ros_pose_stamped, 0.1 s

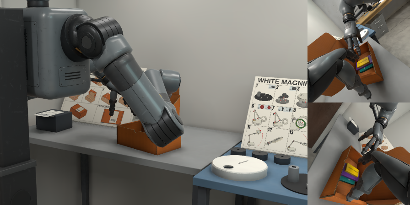R 506 -63 108, 26 7 -96, 27 95 14, 96, tips 17 -13 122, 29 104 124, 6 107 124, -13 40 67. L 516 92 122, 4 -13 -99, -17 98 -13, 96, tips 17 13 122, 29 -106 123, 6 -107 125, -13 -40 67. Base. Camera -766 -1059 494, 77 60 -19, 62 -79 1
right_pose: {position: {x: 0.5064, y: -0.0632, z: 0.1083}, orientation: {x: 0.143, y: 0.980, z: 0.054, w: 0.127}}
right_gripper: {position: 0.0960}
right_thumb: {thumb_x: 0.0167, thumb_y: -0.0129, thumb_z: 0.1215}
right_index: {index_x: 0.0288, index_y: 0.1036, index_z: 0.1243}
right_middle: {middle_x: 0.0056, middle_y: 0.1073, middle_z: 0.1244}
right_ring: {ring_x: -0.0131, ring_y: 0.0401, ring_z: 0.0668}
left_pose: {position: {x: 0.5161, y: 0.0919, z: 0.1218}, orientation: {x: -0.086, y: 0.994, z: -0.065, w: 0.016}}
left_gripper: {position: 0.0960}
left_thumb: {thumb_x: 0.0172, thumb_y: 0.0130, thumb_z: 0.1219}
left_index: {index_x: 0.0291, index_y: -0.1065, index_z: 0.1233}
left_middle: {middle_x: 0.0056, middle_y: -0.1073, middle_z: 0.1247}
left_ring: {ring_x: -0.0131, ring_y: -0.0403, ring_z: 0.0666}
base: {forward: 0.0000, left: 0.0000, turn_left: 0.000}

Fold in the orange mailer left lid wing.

right_pose: {position: {x: 0.5235, y: -0.0288, z: 0.0982}, orientation: {x: 0.076, y: 0.986, z: 0.004, w: 0.147}}
right_thumb: {thumb_x: 0.0168, thumb_y: -0.0130, thumb_z: 0.1215}
right_index: {index_x: 0.0290, index_y: 0.1073, index_z: 0.1227}
right_middle: {middle_x: 0.0056, middle_y: 0.1071, middle_z: 0.1245}
right_ring: {ring_x: -0.0131, ring_y: 0.0399, ring_z: 0.0666}
left_pose: {position: {x: 0.5198, y: 0.1492, z: 0.1282}, orientation: {x: -0.138, y: 0.984, z: -0.105, w: 0.026}}
left_thumb: {thumb_x: 0.0173, thumb_y: 0.0132, thumb_z: 0.1224}
left_index: {index_x: 0.0293, index_y: -0.1066, index_z: 0.1234}
left_middle: {middle_x: 0.0056, middle_y: -0.1072, middle_z: 0.1248}
left_ring: {ring_x: -0.0133, ring_y: -0.0403, ring_z: 0.0667}
base: {forward: -0.0001, left: 0.0000, turn_left: 0.000}
